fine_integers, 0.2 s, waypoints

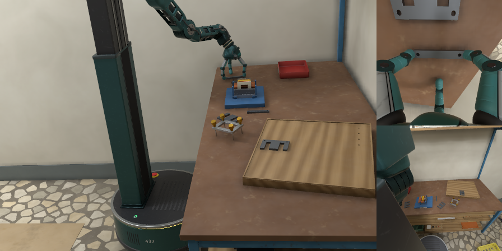R 385 381 17, -1 0 -100, -98 21 1, 94, tips 0 -63 152, 53 30 152, -36 21 152. Base. Camera 622 -1857 774, -20 88 -42, 98 18 -10
38533,38126,1722,19698,-24375,-4,9406,0,-6317,15230,5272,3044,15220,-3632,2097,15162,0,0,0

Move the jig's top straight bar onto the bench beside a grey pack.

38542,38164,1536,19714,-24411,-58,8222,0,-5817,15230,4572,2444,15220,-4232,2397,15162,15,0,0
